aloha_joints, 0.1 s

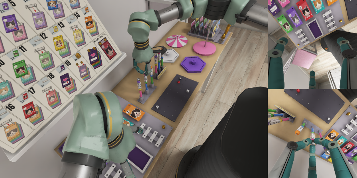R joints 99 16 -103 69 -109 101 107, 596 -88 188, 0 -1 -100, -6 100 0, 10, tips 0 -12 147, 13 7 147, -12 7 148. L joints 109 56 -96 118 -114 114 -66, 420 270 257, 0 0 -100, 0 -100 0, 142, tips 0 82 147, 71 -41 147, -71 -41 147. Torso joints 343. Camera 282 303 699, 45 -42 -79, -79 -59 -14
[1.895, 0.969, -1.673, 2.059, -1.995, 1.997, -1.143, 1.00, 0.000, 0.082, 0.147, 0.071, -0.041, 0.147, -0.071, -0.041, 0.147, 1.733, 0.272, -1.799, 1.200, -1.905, 1.760, 1.867, 0.07, 0.000, -0.012, 0.147, 0.013, 0.007, 0.147, -0.012, 0.007, 0.148, 0.343]

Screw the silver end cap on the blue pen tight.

[1.895, 0.969, -1.673, 2.058, -1.995, 1.997, -1.143, 1.00, 0.000, 0.082, 0.147, 0.071, -0.041, 0.147, -0.071, -0.041, 0.147, 1.733, 0.272, -1.799, 1.200, -1.905, 1.760, 1.867, 0.00, 0.000, -0.007, 0.144, 0.007, 0.003, 0.144, -0.005, 0.003, 0.144, 0.343]
